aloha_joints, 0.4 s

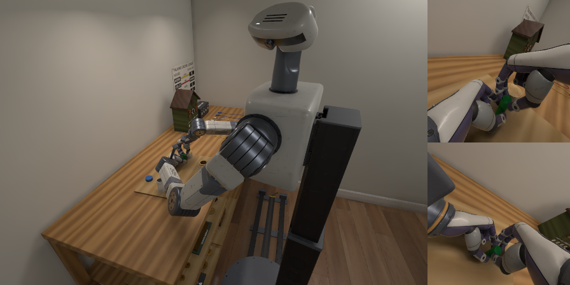R joints 33 32 -48 102 16 -78 53, 572 -161 65, 0 0 -100, 100 -9 0, 13, tips 15 34 123, 24 62 125, 5 62 124, -10 43 56, -22 42 51. L joints 35 2 -47 58 77 -35 7, 575 -155 30, -28 -77 -57, -94 34 0, 7, tips 15 -32 124, 15 -62 125, 7 -45 63, -10 -43 56, -22 -42 51. Torso joints 814. Base. Camera -70 616 711, 43 -75 -50, -87 -49 -1
[0.614, 0.031, -0.812, 1.007, 1.349, -0.617, 0.116, 0.07, 0.015, -0.032, 0.124, 0.015, -0.062, 0.125, 0.007, -0.045, 0.063, -0.010, -0.043, 0.056, -0.022, -0.042, 0.051, 0.578, 0.556, -0.834, 1.785, 0.284, -1.362, 0.931, 0.13, 0.015, 0.034, 0.123, 0.024, 0.062, 0.125, 0.005, 0.062, 0.124, -0.010, 0.043, 0.056, -0.022, 0.042, 0.051, 0.814, 0.000, 0.000, 0.000]

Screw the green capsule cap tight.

[0.614, 0.031, -0.812, 1.007, 1.348, -0.617, 0.117, 0.00, 0.017, -0.038, 0.122, 0.016, -0.055, 0.123, 0.007, -0.045, 0.063, -0.011, -0.043, 0.056, -0.022, -0.042, 0.051, 0.588, 0.601, -0.845, 1.785, 0.376, -1.262, 0.795, 0.18, 0.015, 0.031, 0.123, 0.024, 0.065, 0.125, 0.005, 0.065, 0.124, -0.011, 0.043, 0.056, -0.022, 0.042, 0.051, 0.813, 0.000, 0.000, 0.000]
